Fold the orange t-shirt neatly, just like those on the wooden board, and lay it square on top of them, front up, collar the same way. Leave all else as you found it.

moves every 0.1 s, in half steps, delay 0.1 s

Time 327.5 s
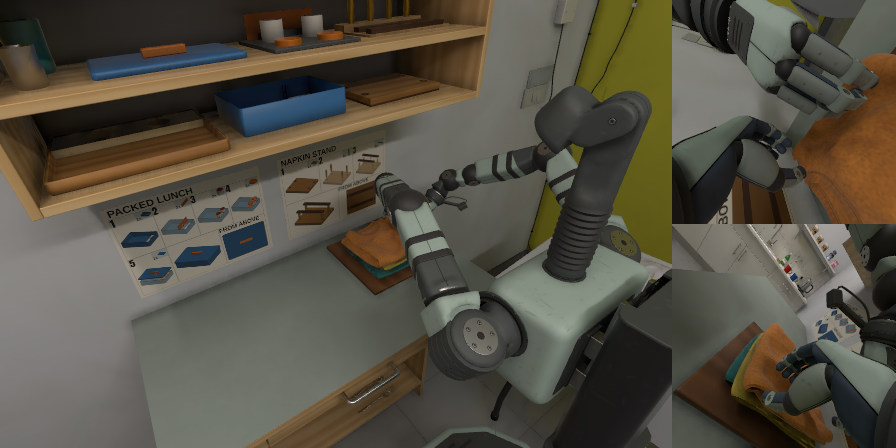C534 R557677492479597490413477457030t513518604i518561605m503561605r489561603e639606471 L537671510471592525430497429030t513482604i517439606m504439605r489439603e535606412

R499486497502502495500 L453490442496494494500
R499486497503502493500 L453494447497496492500
R496486498503504493500 L453496453497496492500
R494486499504504495500 L454498456496496494500
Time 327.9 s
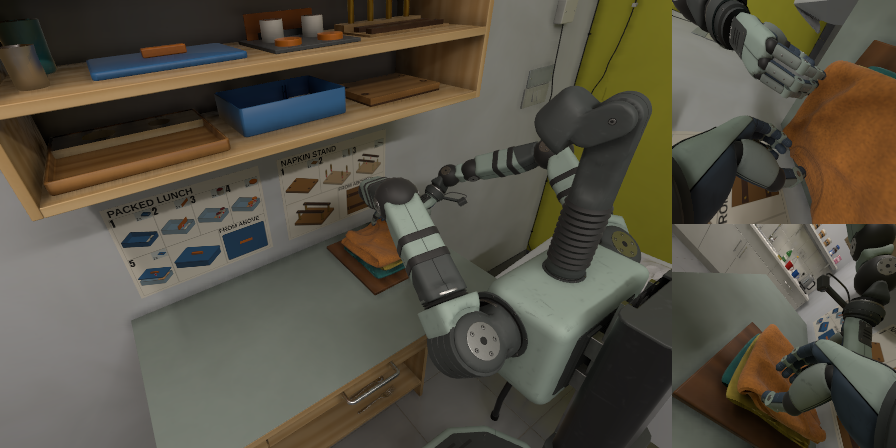C534 R557674493483598491411481458030t513518604i518561605m503561605r489561603e638603469 L527669497475594522433499426030t513482604i517439606m504439605r489439603e527595404

R494488499504504495500 L453498458495496496500
R495488498503504493500 L454500460497496497500
R494490499503502493500 L455500463498496495500
R496492500502502495500 L462498468498496495500
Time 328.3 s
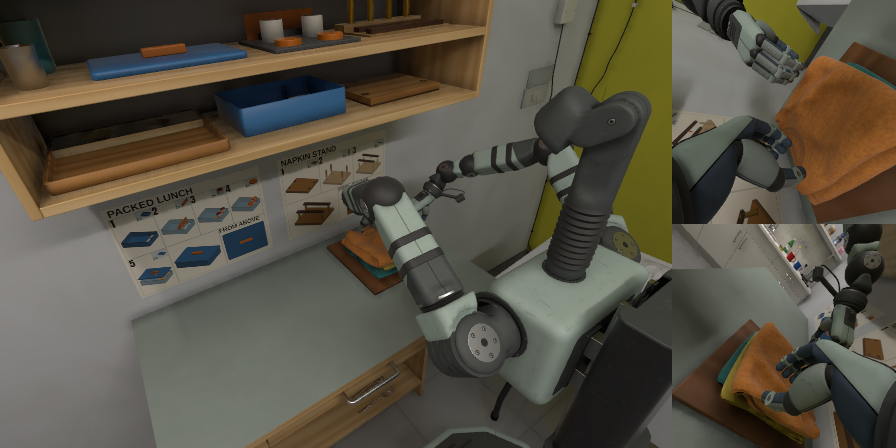C534 R556671493487599494409486461030t513518604i518561605m503561605r489561603e637599467 L517669489478596518435499424030t513482604i517439606m504439605r489439603e521592399

R496494498502502496500 L471498476
R498496499 L481500483498498499500
L489498491e485508495
L497498497
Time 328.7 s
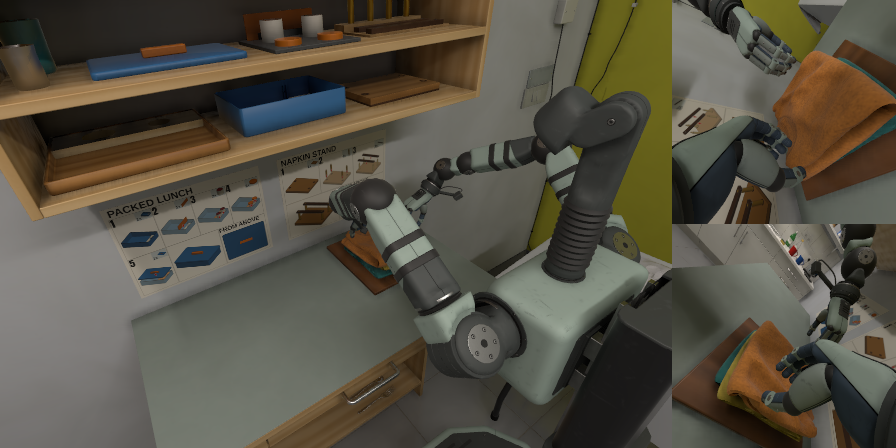C534 R555670493490599496408489461030t513518604i518561605m503561605r489561603e635598467 L510669483480596517437500423030t513482604i517439606m504439605r489439603e517591395

hold
hold
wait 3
L503498499
hold
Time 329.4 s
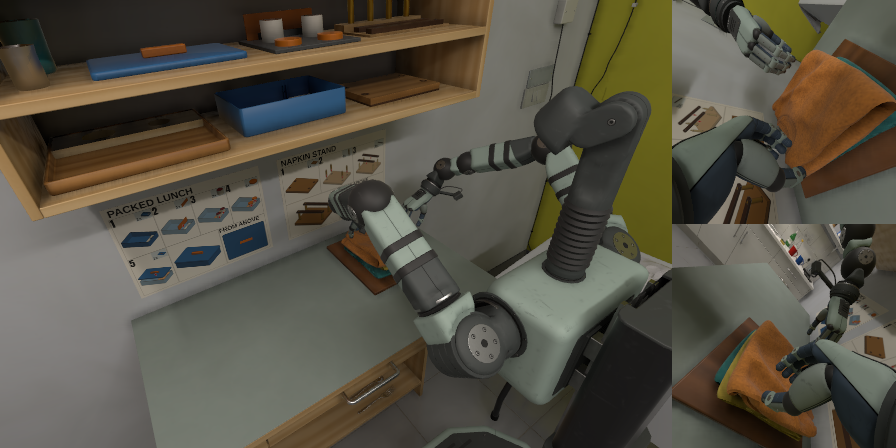C534 R555670493490599496408489461030t513518604i518561605m503561605r489561603e635598467 L510669483480597516437500423030t513482604i517439606m504439605r489439603e515591395

hold
hold
R496498500503504499500t500503500i500497500m500497500r500496500 L498500490502502496500t500497500i500504500m500504500r500504500
R492498503505506498500t500507500i500493500m500493500r500492500 L497502481504502495500t500494500i500508500m500507500r500508500
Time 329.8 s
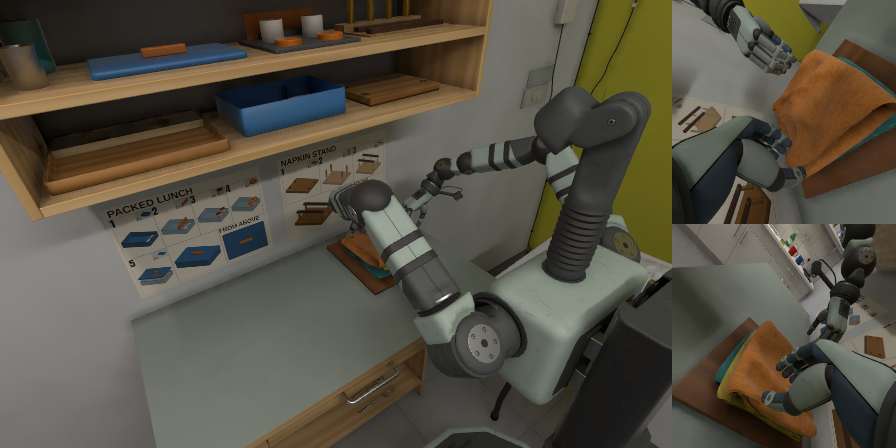C534 R555670494490599496408489462030t513518604i518561605m503561605r489561603e635598467 L510669483480597517437500423030t513482604i517439606m504439605r489439603e516591395

R489500506507506499500t500510500i500490500m500490500r500489500 L495506472506502492500t500491500i500511500m500510500r500511500
R485500509507508499500t500504500i500496500m500497500r500494500 L493508466507504490500t500490501i500506500m500506500r500506500
R484502512510512498500t500506499i500497499m500499500r500495499 L491514461509506489500t500497500i500506499m500506499r500506499
R483504514512514499500t500499500i500498500m500499500 L493516460511508485500t500497500i500504500m500504500
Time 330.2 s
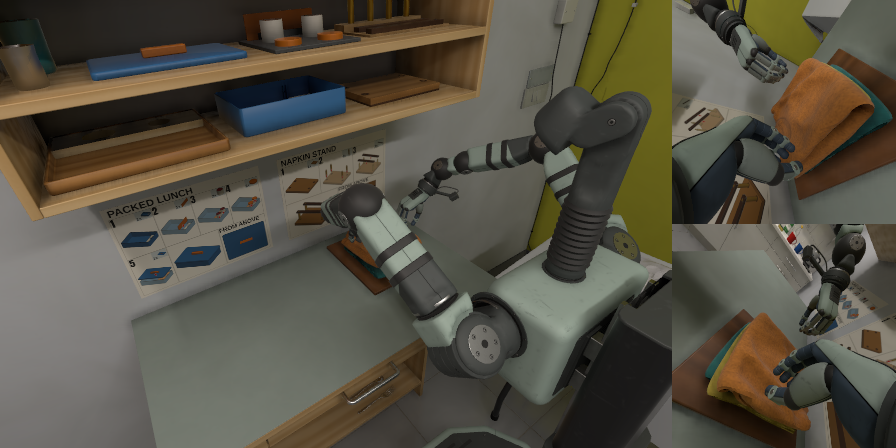C534 R552670496491600501406492467015t513525604i518553605m503553605r489552603e633597466 L509670478487597522435508425011t513473605i517449606m504448606r489448603e511591390

R481504514512514499500t500503500i500496500m500495500 L495516461512508483500t500498499i500502499m500501499
R481504514512514499500t500503500r500499500 L498516464511506485500t501492498i500504499m500501500
R483506514512514499500t500502500i500499500m500499500 L501520468511506485500t500498500i500501500m500501500
R485508513512514499500t501510497i500494498m500498499 L501520472509508484500t500496499i500502500m500502500
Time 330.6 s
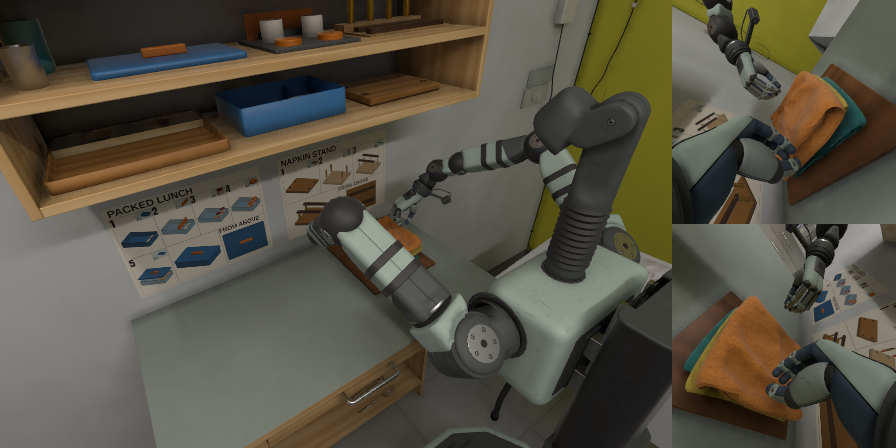C534 R548671500494599511403496477009t513528604i518549605m503549605r489550602e629596464 L508674470500595530433522430004t513468604i517453605m504451605r489451602e502594384

R487510514512516497500t500501500i500499500m500499500 L503520477508508486500t501491497i500506498m500504499
R488510512512514497500t500504499i500497499m500498499 L506522481509506489500t499500500i500501500m500501500
R489508510512514499500t501508497i500495498m500496499 L511526485507504490500t499503501i500498500
R491510511511514500500t500498500i500501500m500501500 L514528489506502492500i500497501
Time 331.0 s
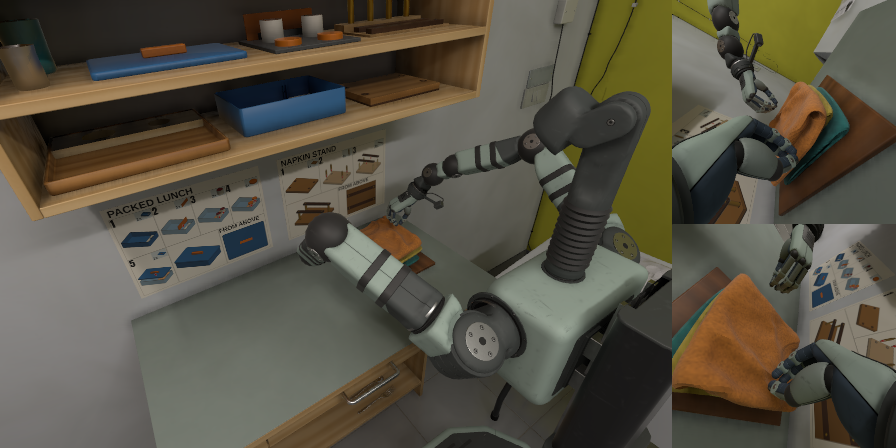C534 R545674504497598520401500488003t513532603i518547604m503548605r489549602e624595463 L509679466511592536432534435000t513465603i517455605m504453605r489451602e495600381

R493512512507508499500t500503499i500499500m500499500 L517526492505502493500t500503501m500499500
R495516511503502499500t499494502i500504501m500502501 L516524494505504493500
R495518511i500503501 L516520498
R493520510 L514512504502502496500
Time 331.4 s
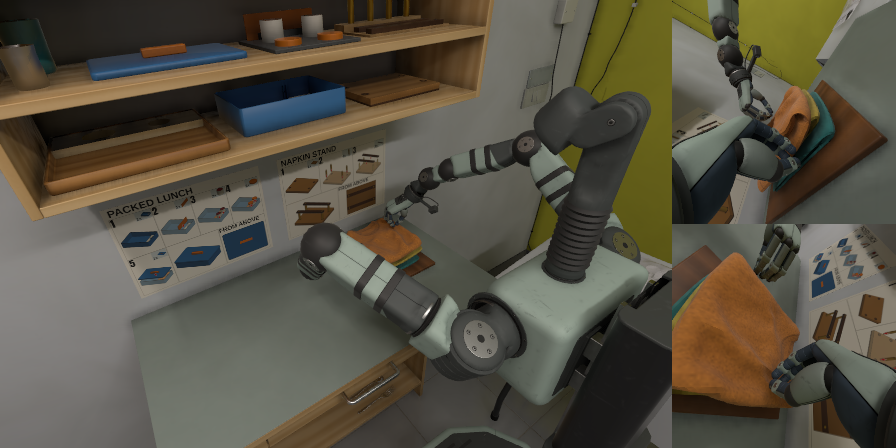C534 R543677507499597524400501493002t513533603i518547604m503548605r489549602e621597463 L512685464517590539433540438004t513469604i517452605m504452605r489451602e493606381

R494516508t500498501 L513504510
R495512511 L511502516
R494506513 L507500518
R496504514 L502498520
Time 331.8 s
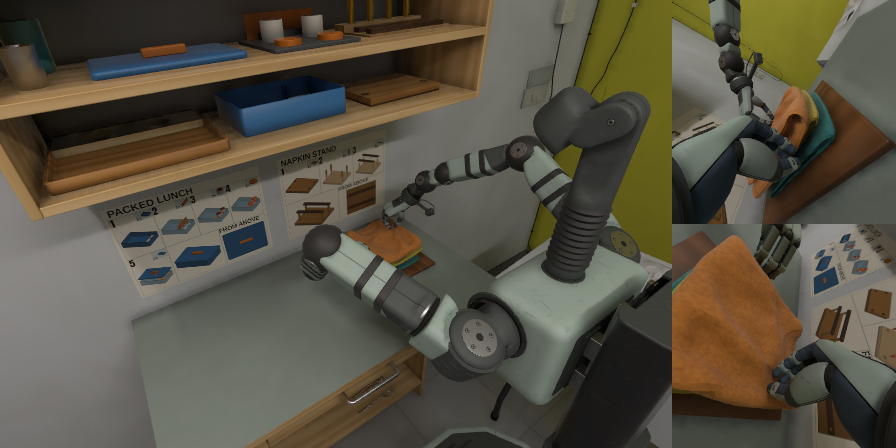C534 R541681510499597524400501493007t512530604i518549605m503548605r489549602e618601464 L515687467518590540433541438004t513469604i517452605m504452605r489451602e493608384

R495500515 L496498520
R495500517 L489498519
R495500517 L485498524
R496500518 L484500528
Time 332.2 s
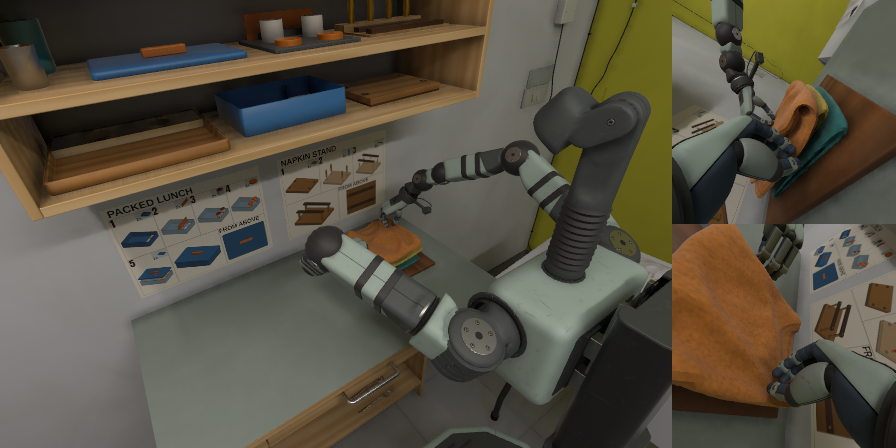C534 R540681514499597524400501493006t513530604i518549605m503548605r489549602e616604465 L513687472518590540433541438004t513469604i517452605m504452605r489451602e494611386

R498500519 L483500530
R499500517 L482498531
R498500514 L483498530
R497498516 L484498528502500501500
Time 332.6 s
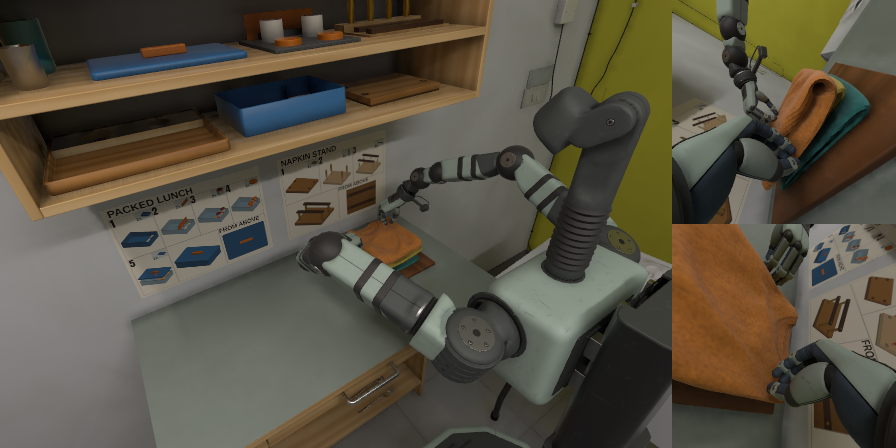C534 R539682518499597524400501493006t513530604i518549605m503548605r489549602e614608466 L508687480518590540433541438004t513469604i517452605m504452605r489451602e494617390

R496500514 L484498528504498502500
R496500514 L484498528505498504500
R498498514 L484498528507498505500
R498498514 L484498526505496504500
